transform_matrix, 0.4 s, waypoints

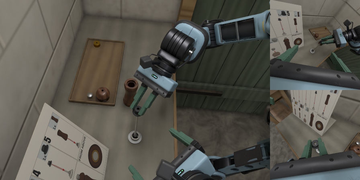R 458 -80 196, 42 58 -70, 81 -59 0, 21. L 413 81 280, 47 -68 -56, -68 -68 25, 110. Base. Camera 462 279 766, 2 -60 -80, -99 -9 5
right matrix: 0.416 0.807 0.419 0.458 0.566 -0.591 0.575 -0.080 0.712 -0.002 -0.702 0.196; gripper: 0.021
left matrix: 0.558 -0.684 0.470 0.413 -0.268 -0.684 -0.679 0.081 0.786 0.253 -0.564 0.280; gripper: 0.110
base: 0.000 0.000 0.000

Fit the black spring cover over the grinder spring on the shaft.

right matrix: 0.416 0.807 0.420 0.458 0.566 -0.591 0.575 -0.080 0.712 -0.002 -0.702 0.096; gripper: 0.014
